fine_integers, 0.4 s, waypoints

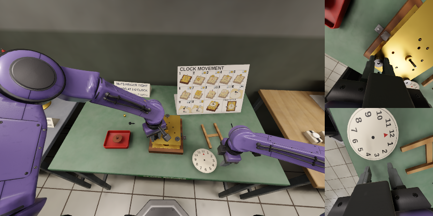R 351 -286 50, 0 0 -100, 100 -6 0, 44. L 441 35 94, 0 0 -100, 44 -90 0, 24. Base. Head 0 50. Camera 128 -1 695, 64 0 -77, 0 -100 0
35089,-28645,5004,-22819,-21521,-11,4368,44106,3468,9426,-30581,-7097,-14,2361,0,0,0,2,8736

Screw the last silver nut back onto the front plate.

35060,-28624,5033,-22822,-21525,-11,4368,44031,3430,9408,-29714,10135,82,0,-7,-2,0,-2,8734
